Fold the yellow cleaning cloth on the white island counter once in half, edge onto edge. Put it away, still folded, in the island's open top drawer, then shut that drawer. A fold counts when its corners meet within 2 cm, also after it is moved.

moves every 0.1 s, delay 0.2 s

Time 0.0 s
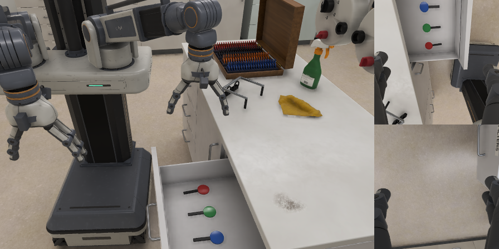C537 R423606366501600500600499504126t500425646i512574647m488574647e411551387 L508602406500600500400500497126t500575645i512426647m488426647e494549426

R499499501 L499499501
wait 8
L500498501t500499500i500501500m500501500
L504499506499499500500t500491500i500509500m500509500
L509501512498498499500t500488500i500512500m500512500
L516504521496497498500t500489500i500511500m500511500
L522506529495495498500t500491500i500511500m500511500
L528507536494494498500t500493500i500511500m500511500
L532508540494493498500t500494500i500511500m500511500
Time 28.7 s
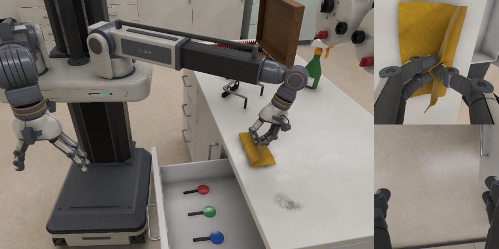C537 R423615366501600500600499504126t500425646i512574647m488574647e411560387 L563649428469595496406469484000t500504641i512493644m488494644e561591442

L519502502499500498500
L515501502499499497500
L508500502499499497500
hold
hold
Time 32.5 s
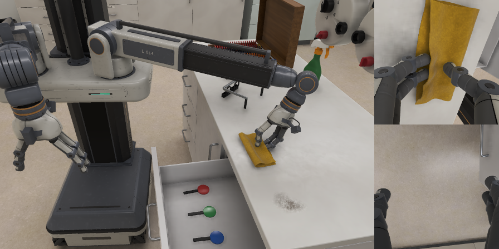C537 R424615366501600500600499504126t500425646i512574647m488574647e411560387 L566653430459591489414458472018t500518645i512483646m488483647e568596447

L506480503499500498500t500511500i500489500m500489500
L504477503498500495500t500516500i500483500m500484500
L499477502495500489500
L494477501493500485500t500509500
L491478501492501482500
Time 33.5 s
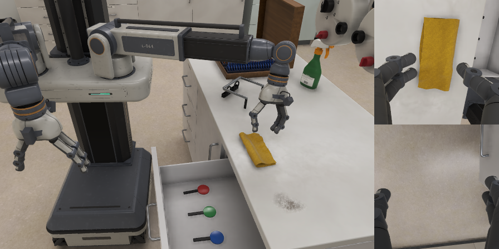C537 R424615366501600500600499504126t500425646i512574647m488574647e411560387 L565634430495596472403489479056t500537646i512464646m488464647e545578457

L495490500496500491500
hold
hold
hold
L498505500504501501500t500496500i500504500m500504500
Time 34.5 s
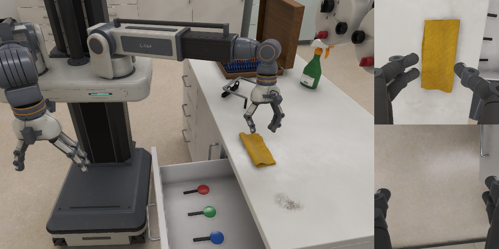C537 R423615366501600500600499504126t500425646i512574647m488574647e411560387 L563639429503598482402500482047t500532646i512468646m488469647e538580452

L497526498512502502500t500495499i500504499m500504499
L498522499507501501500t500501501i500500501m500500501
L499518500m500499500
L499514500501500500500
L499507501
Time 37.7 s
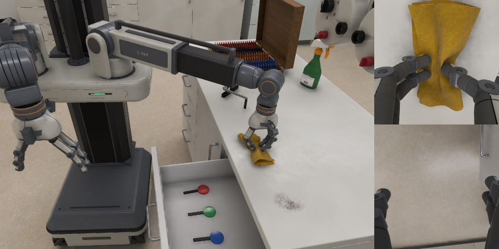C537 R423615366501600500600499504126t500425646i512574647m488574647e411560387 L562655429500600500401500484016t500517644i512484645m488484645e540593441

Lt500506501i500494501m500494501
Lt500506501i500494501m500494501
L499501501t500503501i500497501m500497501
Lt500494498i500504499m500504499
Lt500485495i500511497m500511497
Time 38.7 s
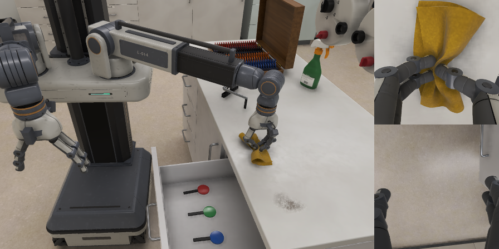C537 R423615366501600500600499504126t500425646i512574647m488574647e411560387 L562655429500600500401500484000t500506639i512491643m488491643e540594442

Lt500497500i500505500m500504500
Lt500499501i500502500m500502500
L499501501t500500501i500501500m500501500
Lt500500501i500501500m500501500
Lt500498500m500502500
Lt500492497i500506498m500506498
Lt500486493i500511495m500511495
Lt500479488i500517492m500517492
Lt500478487i500518491m500518491
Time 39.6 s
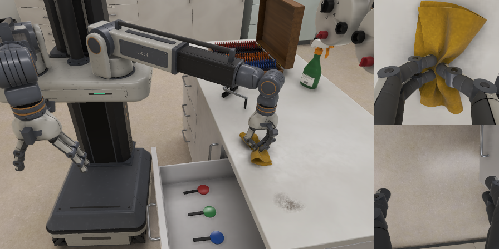C537 R423615366501600500600499504126t500425646i512574647m488574647e411560387 L562655429500600500401500484000t500507642i512492644m488492644e540593442

Li500518491
L500501500i500518491m500518491
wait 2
Li500518491
L499500501
L499495501
L499490501
L500482500i500518491
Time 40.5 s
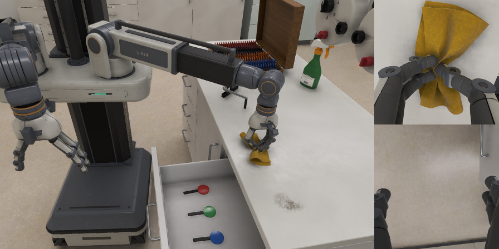C537 R423615366501600500600499504126t500425646i512574647m488574647e411560387 L562655429500600500401500484000t500506642i512493644m488493644e540593442

L500476500m500518491
L499473500
L499475501i500518491
L499479501t500478486
L499485501
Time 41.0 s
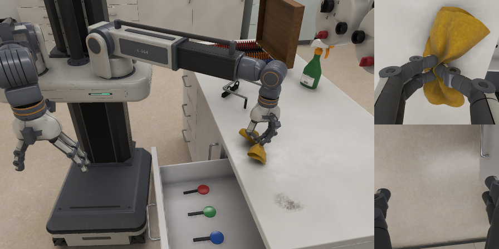C537 R423615366501600500600499504126t500425646i512574647m488574647e411560387 L562646429500600500401500484000t500506642i512494644m488493644e540584441

L499491500
hold
hold
L499499501
hold
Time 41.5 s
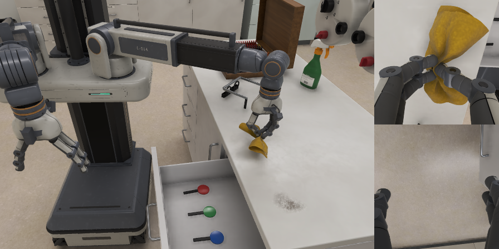C537 R423615366501600500600499504126t500425646i512574647m488574647e411560387 L562641428500600500401500484000t500506642i512494644m488493644e540581441

hold
L500499501
hold
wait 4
R502501505500501498500t500508500i500492500m500492500 L492498499
R506504512500501496500t500512500i500488500m500488500 L484498496
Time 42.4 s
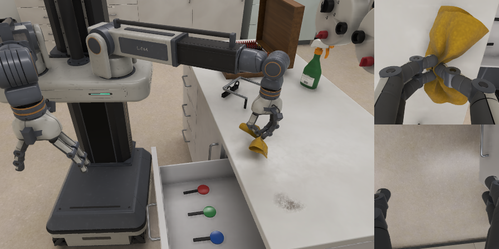C537 R423615366501600500600499504126t500425646i512574647m488574647e411560387 L562641429500600500401500484000t500506642i512494644m488493644e540581442

R511509521499502492500t500511500i500489500m500489500 L473497493
R515513528499504490500t500509499i500490499m500490499 L464496490
R520517535499505487500t500507500i500489500m500489500 L454495488
R523518540499505485500t500506500i500489500m500489500 L449495486
R523519542499505485500t500506500i500488500m500488500 L448496486
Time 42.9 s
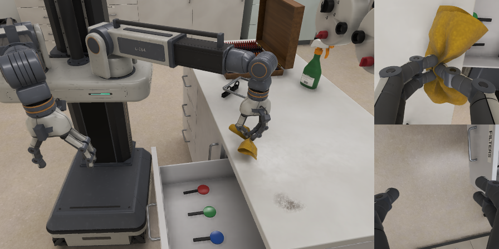C537 R431620376514599498599486499100t500440646i512557647m488557647e409565399 L548640425501600500401501484000t500506642i512494644m488493644e527581439

R523520542499505485500t500507500i500489500m500489500 L451498486
R524520541499505484500t500507500i500489500m500489500 L457504488500500500500
R524520541499505484500t500508500i500488500m500488500 L463512490
R523522539499505484500t500508500i500488500m500488500 L472521492500500499500
R521525536499505485500t500509500i500488500m500488500 L481529494500500498500
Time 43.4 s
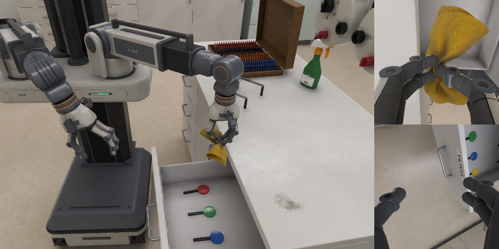C537 R444631397540592494591460490074t500450646i512541647m488541647e405578421 L525642418501600500401501484000t500506642i512494644m488493644e506582435

R517528530499505486500t500509500i500488500m500488500 L490538497500500497500
R514530524499504488500t500509500i500488500m500488500 L496546499500500496500
R511534517499502491500t500511500i500487500m500487500 L501550501500500496500
R509537512499500493500t500512500i500494500m500494500 L505551502500500496500
R506540507499499494500t500512500i500494500m500494500 L509548502500500497500
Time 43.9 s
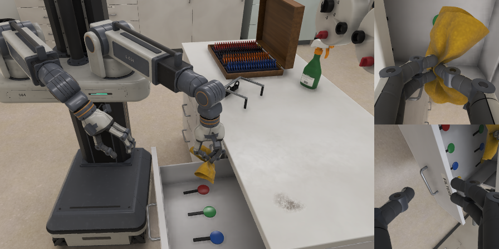C537 R453644410557581489580442485047t500461646i512525647m488525647e402591435 L520660417506600501401506484000t500506642i512494644m488493644e499595434

R504542504499500495500t500513500 L513545502500500496500
R503544502499500495500t500504499i500496499m500496499 L517542504501500495500
R503544502499500495500t500512496i500490497m500490497 L520539504501500495500
R502542501499500495500t500503499i500498499m500498499 L519535504501500495500
R502538501499500496500t500510497i500494498m500494498 L514531503
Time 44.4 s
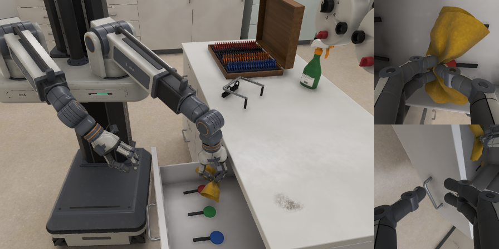C537 R456665413565575487574434486024t500476646i512518647m488518647e400610439 L526684418512599502402513484000t500506642i512494644m488493644e501615434

R501529501500500497500t500499502i500505502m500505502 L505526502500500500500
R501519501500500498500i500504501m500504501 L496522500499500504500
R500509501t500497502 L490518498498500506500
R500503501 L487517498498500506500
L486514498499500506500
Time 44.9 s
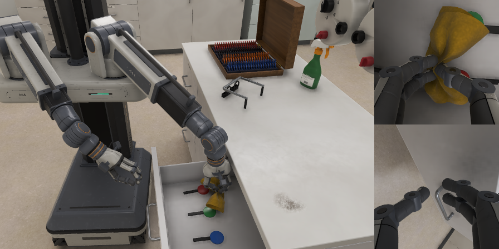C537 R457682413569571487570430487019t500481645i512517646m488517646e400627438 L529700418511599502402511484000t500506642i512494644m488493644e506630433

L486512498499500506500
L489510498499500506500
L493509499499500504500
L496508500
R499499500500500499500 L498507500
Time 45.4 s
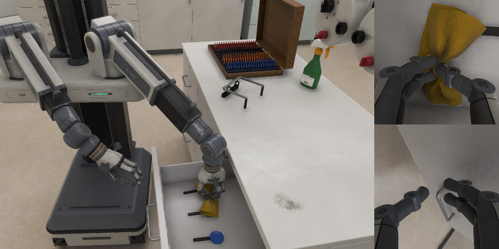C537 R458682413569571487570430487020t500481645i512517646m488517646e400627438 L524707417501600500401501484000t500506642i512494644m488493644e506635433

L499504500
hold
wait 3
R500498501
R499497501 L501499500
hold
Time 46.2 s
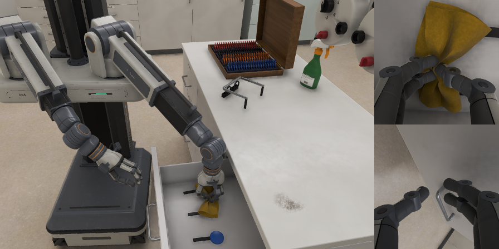C537 R457682413570571487569429487020t500481645i512518646m488518646e400628438 L523709417501600500401501484000t500506642i512494644m488493644e506637433

L500499500
R500499500
hold
Lt500481488i500516492m500516492
Lt500492496i500507497m500507497
Lt500505502i500495501m500496501
Lt500510503i500491502m500492502
Lt500511504i500490503m500491503
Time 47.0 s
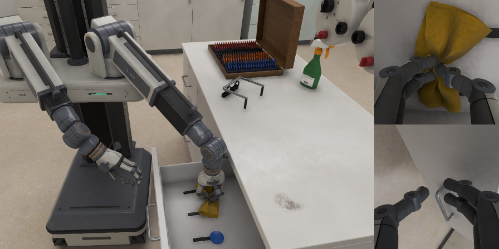C537 R457681413570571487569429487020t500481645i512518646m488518646e400627438 L524709417501600500401501484000t500507642i512493644m488493644e506637433

Lt500509503i500493502m500493502
Lt500507501i500494501m500494501
L500500500t500506500
Lt500505500i500496500m500496500
Li500497500m500497500
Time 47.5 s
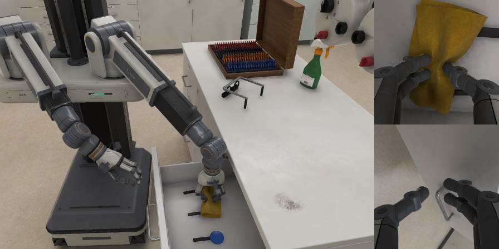C537 R457681413570571487569429487020t500481645i512518646m488518646e400627438 L524709417501600500401501484018t500518645i512483647m488484647e506637433

L499501501t500505500i500494500m500494500
hold
Lt500508500i500492500m500491500
L500500500t500507501i500493501m500492501
Lt500510501i500491501m500490501
Li500492501m500492501
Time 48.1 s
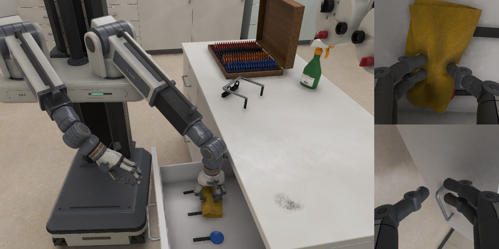C537 R457681413570571487569429487020t500481645i512518646m488518646e400627438 L524709417501600500401501484027t500523645i512478646m488479646e506637433

L499501500t500510500i500490500m500490500
Lt500505500
Lt500501500i500490500m500490500
Lt500498500
Lm500495501
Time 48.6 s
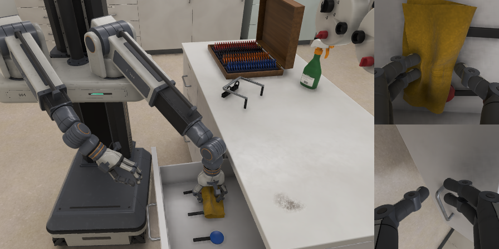C537 R457681413570571487569429487020t500481645i512518646m488518646e400627438 L523709417501600500401501484049t500534645i512469646m488469646e506638433

Lt500498500i500497501
Li500499501m500499501
Li500501501m500501501
Li500502501m500502501
Li500503501m500502501
Li500503501m500503501
Li500504500m500503501
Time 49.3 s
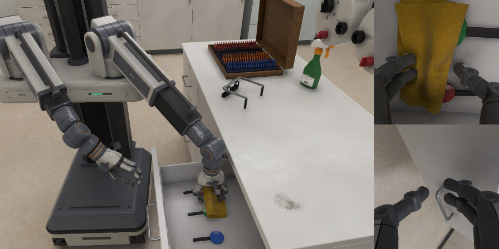C537 R457681413570571487569429487020t500481645i512518646m488518646e400627438 L524709417502600500401502484049t500532645i512465647m488466647e506637433

Li500504500m500504501
Li500505500m500504500
L499501501m500505500
Li500504500m500505500
hold
L499501500m500504500
hold
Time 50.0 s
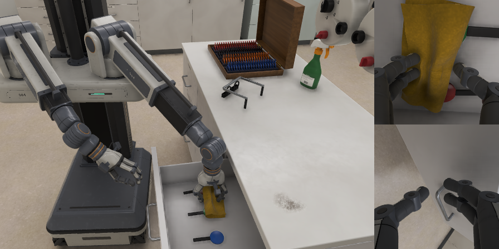C537 R457681413570571487569429487020t500481645i512518646m488518646e400627438 L524709417502600500401502484045t500532645i512470647m488469647e506637433

L499497500t500502500i500498499m500500499
L499490500
L498481499500500500500t500503500i500495499m500496499
L497472497i500496500m500496500
L494464494
L491458491
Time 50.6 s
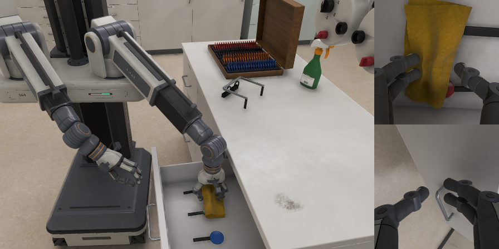C537 R457681413570571487569429487020t500481645i512518646m488518646e400627438 L523704417502600500401502484049t500534645i512468646m488469646e505632433

L489456489
L489458488m500499500
L491465490
L493474493
L496484496
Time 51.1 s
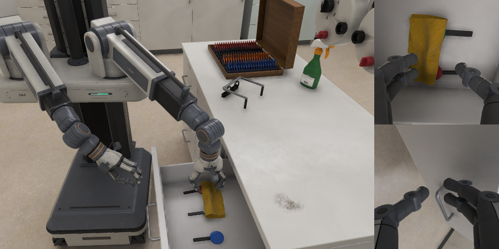C537 R457681413570571487569429487020t500481645i512518646m488518646e400627438 L519684412502600500401502484051t500535645i512466646m488467646e501615429

L498493499
hold
hold
R504500501500497500500 L500492500
R508500502500494499500 L500483500
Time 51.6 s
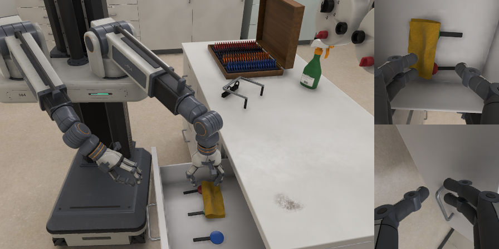C537 R457681413570571487569429487020t500481645i512518646m488518646e400627438 L517679410502600500401502484052t500535645i512466646m488466646e500612429

R515501502500490498500 L499471501
R519502503500487498500 L499462501
R522502503500485498500 L500453500
R522501504500486497500 L500448500
R523501504500488498500 L501447502
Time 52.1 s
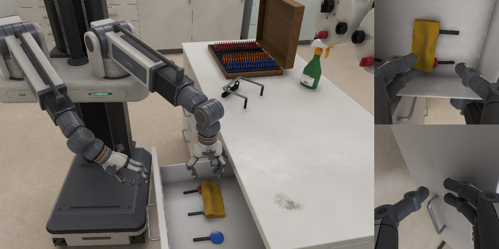C537 R465682414572569499569428499020t500481645i512518646m488518646e406630432 L517664410502600500401502484052t500535645i512466646m488466646e500600429

R525501505500492498500i500502501 L504449505
R531501506500495499500i500503501 L512457511
R534500507i500504501 L519465518
R538500508i500504501 L528475526
R540499508m500501500 L534481532
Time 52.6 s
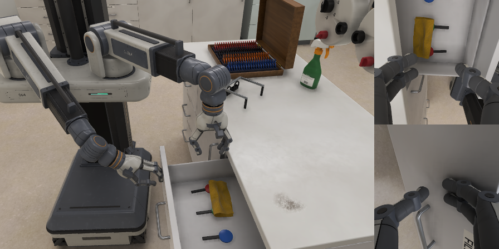C537 R479683416574567509566425508019t500481645i512516646m488517646e418632428 L522641414502600500401502484052t500535645i512466646m488466646e503582432

R541499508i500505501m500501501 L538485535
R542499508 L538486536
R541499508i500505502 L538486536
R541499508m500501500 L537486535
R541499508 L535487532
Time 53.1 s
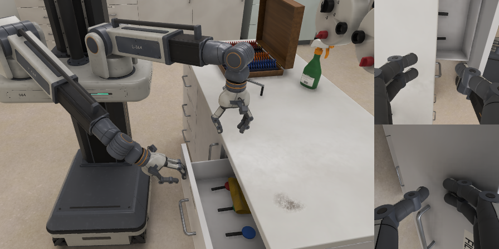C537 R499683420574567509566426508020t500481645i512517646m488518647e436633429 L541633431501600500401501484052t500535645i512466646m488466646e519575445

R541499508i500505501 L531489529
R540499507m500499500 L523491522
R538499507m500499500 L515494515
R533499506 L507496507
R527499505
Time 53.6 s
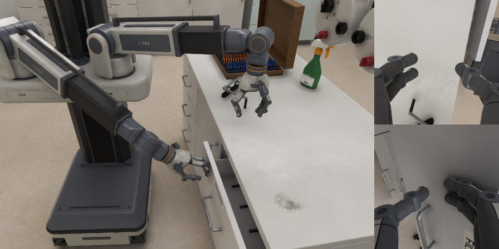C537 R519683424574567509566426508020t500481645i512518647m488518647e454634431 L555629444502600500401502484052t500535645i512466646m488466646e532572455

R520499503
R513498502
R507498502
hold
Ri500503501
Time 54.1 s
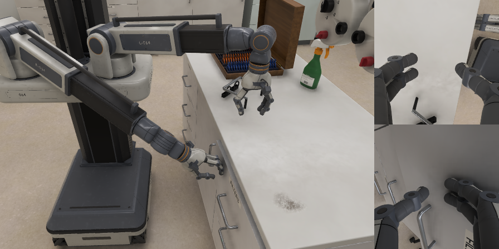C537 R529683425574567509566426508020t500481645i512519647m488518647e463635432 L556629444502600500401502484052t500535645i512466646m488466646e532571455

hold
Ri500503500
R501499500
R504499501i500503500
R505499501
R506499501i500503501
R505498501
R504498501i500499500
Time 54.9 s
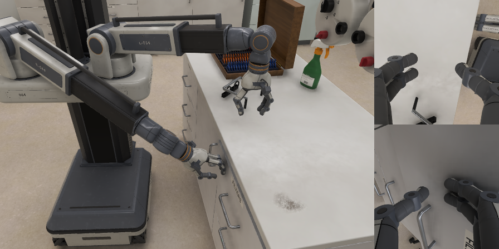C537 R530683425574567509566426508021t500481645i512519646m488518647e464635432 L556629444502600500401502484052t500535645i512466646m488466646e532571455

R504498501i500498500
R505499501i500497500
R505499501
R505499501
R504499501
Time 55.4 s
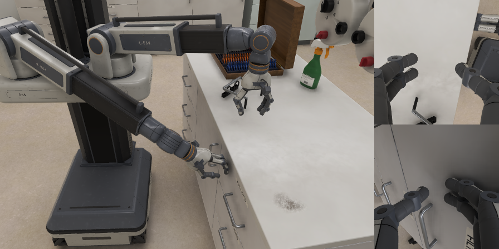C537 R533683426574567509566426508021t500481645i512519647m488518647e467635432 L556629444502600500401502484052t500535645i512466646m488466646e532571455

R505499502i500501500
R506499502i500502500m500501500
R499499500
Ri500505501
Ri500506501
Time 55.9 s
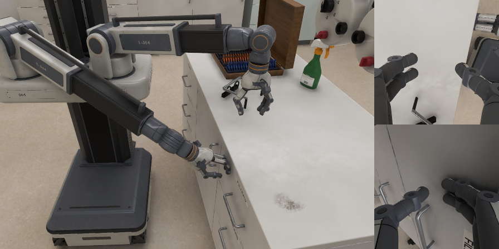C537 R535683426574566509566425508017t500481645i512514646m488515646e468635432 L555628444502600500401502484052t500535645i512466646m488466646e532571455

R500499501i500503501
Ri500504501
hold
Rt500498500i500507501m500503500
R496497501t500495500i500510501m500507500
R490494500i500511501m500508500
R480489497i500510501m500505500
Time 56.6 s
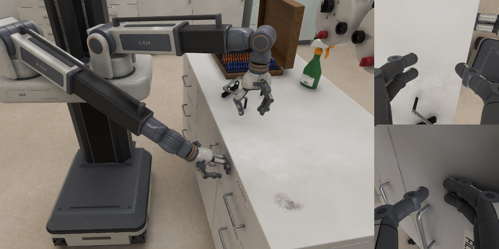C537 R534683426574567509566425508023t500479645i512519646m488520647e468635432 L556629444502600500401502484052t500535645i512466646m488466646e532571455

R471486495i500502500m500501500
R465484494i500498500m500499500
R465483495i500496499
R471486496m500499500
R480490497
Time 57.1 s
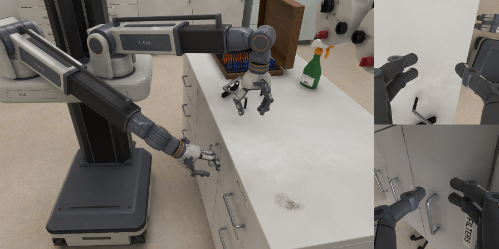C537 R521677424574567509566426508032t500476645i512525647m488524647e455629432 L556628444502600500401502484052t500535645i512466646m488466646e532571455

R489494498i500499500
hold
hold
hold
hold
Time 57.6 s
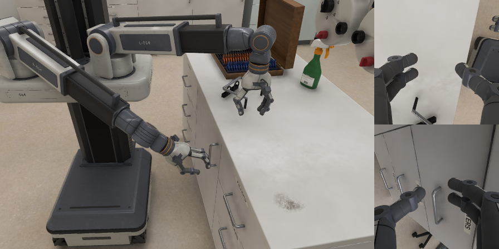C537 R515674423574567509566426508030t500476645i512523646m488523647e449626431 L556629444502600500401502484052t500535645i512466646m488466646e532571455

hold
hold
hold
hold
hold
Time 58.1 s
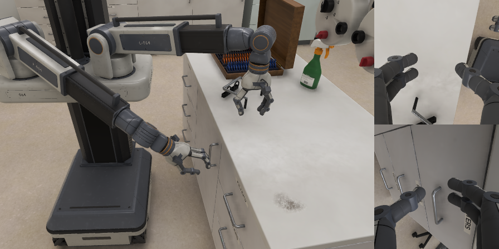C537 R515674423574567509566426508030t500476645i512523646m488523647e450626431 L556629444502600500401502484052t500535645i512466646m488466646e532571455

hold
hold
hold
hold
hold
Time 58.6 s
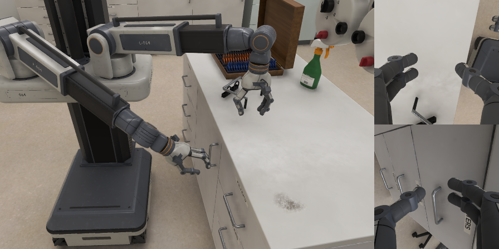C537 R515674423574567509566426508030t500476645i512523646m488523647e450626431 L556629444502600500401502484052t500535645i512466646m488466646e532571455

done
